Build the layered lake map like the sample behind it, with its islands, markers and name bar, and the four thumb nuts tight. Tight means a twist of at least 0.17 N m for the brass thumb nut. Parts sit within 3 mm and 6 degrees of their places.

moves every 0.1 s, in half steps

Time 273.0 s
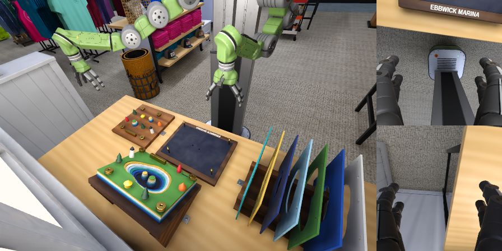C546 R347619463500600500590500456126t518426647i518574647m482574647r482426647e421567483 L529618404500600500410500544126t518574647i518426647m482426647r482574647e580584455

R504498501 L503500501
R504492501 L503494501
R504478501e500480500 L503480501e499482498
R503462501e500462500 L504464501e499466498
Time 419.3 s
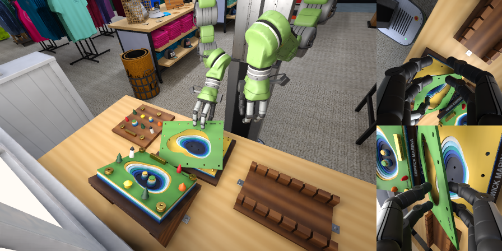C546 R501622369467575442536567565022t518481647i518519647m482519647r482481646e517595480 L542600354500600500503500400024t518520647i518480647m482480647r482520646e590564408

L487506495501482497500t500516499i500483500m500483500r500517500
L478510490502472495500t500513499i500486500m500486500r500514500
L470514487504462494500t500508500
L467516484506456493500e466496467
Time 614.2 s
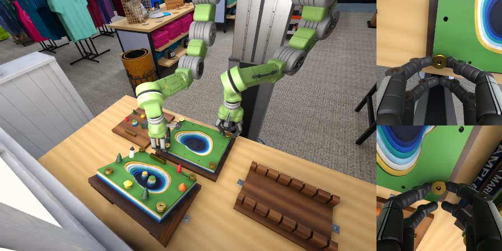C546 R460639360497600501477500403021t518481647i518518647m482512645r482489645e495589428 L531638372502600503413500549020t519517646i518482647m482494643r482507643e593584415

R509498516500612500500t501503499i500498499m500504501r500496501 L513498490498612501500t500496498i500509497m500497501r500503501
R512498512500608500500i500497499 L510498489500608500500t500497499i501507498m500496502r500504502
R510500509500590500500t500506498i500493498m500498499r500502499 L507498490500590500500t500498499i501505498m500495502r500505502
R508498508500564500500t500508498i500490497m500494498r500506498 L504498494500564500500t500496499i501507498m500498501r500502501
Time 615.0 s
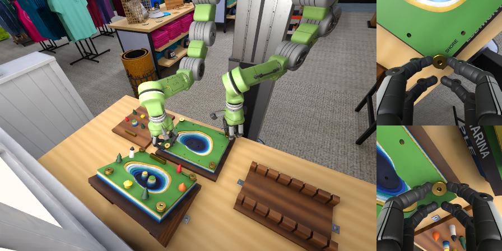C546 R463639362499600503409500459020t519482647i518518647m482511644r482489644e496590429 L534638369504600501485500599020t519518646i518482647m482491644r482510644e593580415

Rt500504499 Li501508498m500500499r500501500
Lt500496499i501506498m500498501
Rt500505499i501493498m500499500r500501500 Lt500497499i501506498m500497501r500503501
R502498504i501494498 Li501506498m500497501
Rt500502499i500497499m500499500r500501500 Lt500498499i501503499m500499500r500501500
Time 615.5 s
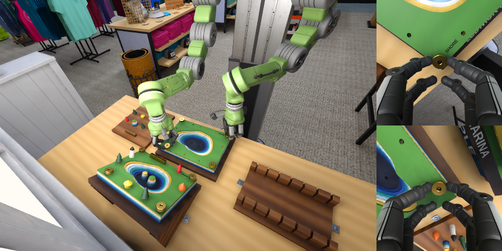C546 R463639362499600503409500459020t519482647i518518647m482512645r482488645e496590429 L534638369504600501485500599021t519519646i518482647m482489645r482512645e593582415

Rt500499500i500499500m500501500r500499500 Lt500499500i500501500m500502499r500499499
Ri500501500m500502500r500498500 Lt500501500i500499500m500501499r500500499
Rt500498500i500501500m500503500r500497500 Lt500502500i500498500m500500499r500501500
Rt500497500i500502500m500503500r500497500 Lt500502500i500498500m500498500r500503501
Rt500497500i500503500m500504500r500496500 Lt500503500i500497500m500497501
Rt500497500i500504500m500504500r500496500 Lt500503500i500496499m500491501r500508501
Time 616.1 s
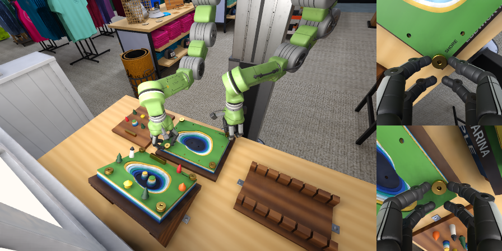C546 R463639363499600503409500459027t519478647i518521647m482516645r482485645e496590429 L533638369504600501485500599026t519521647i518479647m482488644r482513645e593582415

Ri500502500m500505501r500494501 Lt500502500m500490502r500509501
Ri500501500m500505501r500495501 Li500498500m500491502
Rm500505502r500495502 Lr500505501
Rr500497501 Lm500497501r500503501
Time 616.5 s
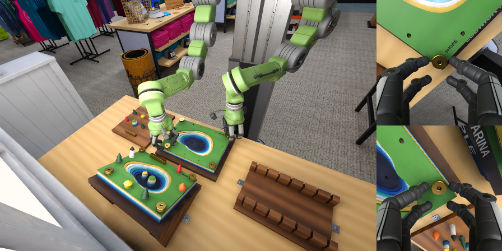C546 R463639362499600503409500459030t519477647i518523647m482522646r482478646e496590429 L533638369504600501485500599032t519523647i518476647m482478646r482522646e593582415

hold
Rm500501500r500499500
Lm500499500
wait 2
R498498501500488500500 L502500504500488500500
R496498500500466500500 L501500506500468500500
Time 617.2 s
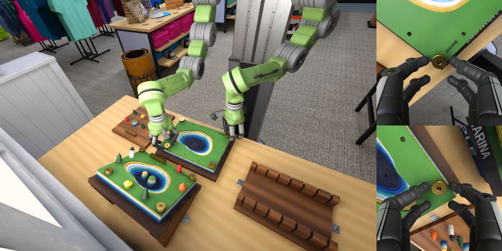C546 R462638362499600503412500453030t519477647i518523647m482523647r482477647e496590429 L534638370504600501479500598032t519523647i518476647m482477647r482523646e593582415

R494498496498438501500 L498498510500438500500
R492500492498410501500 L495498513500410500500
R491498489500394500500 L491498515500394500500
R494496487500388500500 L490498513500388500500
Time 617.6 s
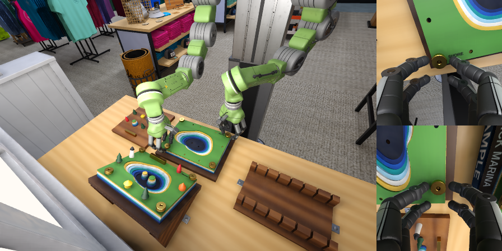C546 R460638360497600501460500408030t519477647i518523647m482523647r482477647e495589428 L532638372502600503423500563032t519523647i518476647m482477647r482523646e593585415

R498498486501388502500e499482492 L487498510500388500500
R501498487500388500500e498482495 L485500507500390500500
R503498488500388500500e500484496 L486500502500388500500
R506498489498388501500 L487500499500388500500
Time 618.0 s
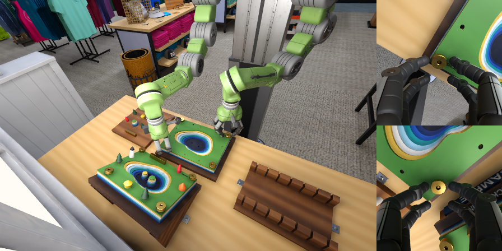C546 R460638357497600499541500409030t519477647i518523647m482523647r482477647e495585427 L529638373499600504401500486032t519523647i518476647m482477647r482523646e591590414

R510498487498388501500 L486498498500388500500
R513498490500388500500 L487498495500388500500
R515498493500388500500 L490498491500388500500
R515498495500388500500 L491498489502388499500
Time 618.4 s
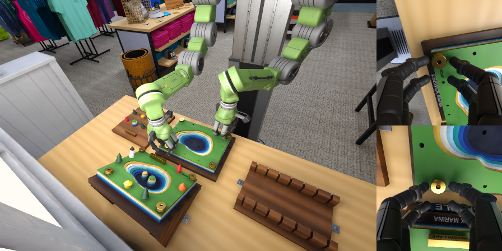C546 R463638354499600497595500469030t519477647i518523647m482523647r482477647e495583427 L526638371497600502443500418032t519523647i518476647m482477647r482523646e589594413

R517498499500390500500 L494498487502390499500
R519498503500390500500 L498498486500388500500
R518498505498388501500 L501500487500388500500
R515500509498386501500 L502500486500388500500
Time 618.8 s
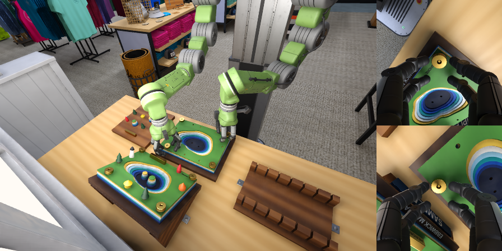C546 R466638355502600496588500548030t519477647i518523647m482523647r482477647e497582427 L525638368496600500522501402032t519523647i518476647m482477647r482523646e588598411

R514498511500388500500 L507498486499388498500
R513498514500390500500 L510498489501388497500
R509498516500388500500e502482505 L511500491500388500500
R505500517500388500500e502480505 L515500493500390500500
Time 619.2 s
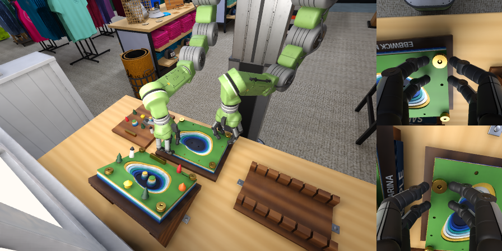C546 R469638357504600499524500597030t519477647i518523647m482523647r482477647e497579429 L527638365498600497587500450032t519523647i518476647m482477647r482523646e587601410

R502498519500388500500 L517498495500388500500
R499500518501388502500 L517498499500388500500
R496498515498388501500 L516500502500390500500
R494498516500388500500 L516500506500390500500
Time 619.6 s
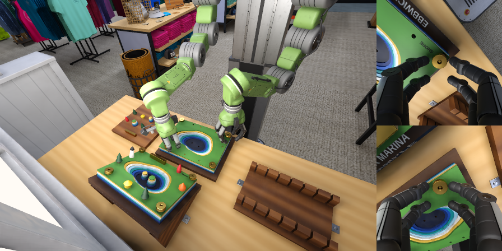C546 R468638361503600502445500584030t519477647i518523647m482523647r482477647e498576430 L530638364500600497596501530032t519523647i518476647m482477647r482523646e587604410

R489498514500388500500 L515500509502388499500
R488500512500388500500 L514500511502388499500
R489500509500400500500t500506500i500494500m500495500r500505500 L512500512499400498500t500495500i500506499m500505500r500495500
R492500506500424500500 L508500512499424498500
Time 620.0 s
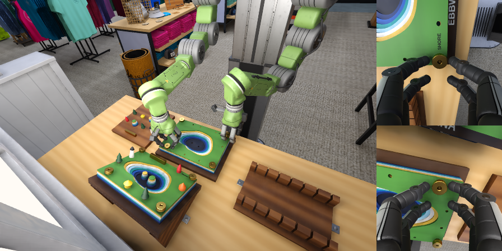C546 R465639363501600503403500522025t519480647i518521647m482521647r482479647e497573431 L533638367503600498548500588027t519521647i518478647m482479647r482521647e589603411

R495498502500450500500m500495500r500505500 L503500507500452500500t500495500i500506500m500505500
R499498503500478500500t500504498i500494497m500495498r500505498 L502498504501478502500t500496499i500506499m500506499r500495499
Rt500511495i500483493m500485494r500515494 Lt500485494i500522491m500521491r500479491
Rt500517492i500474488m500477489r500523489 Lt500475487i500535480m500534481r500466481
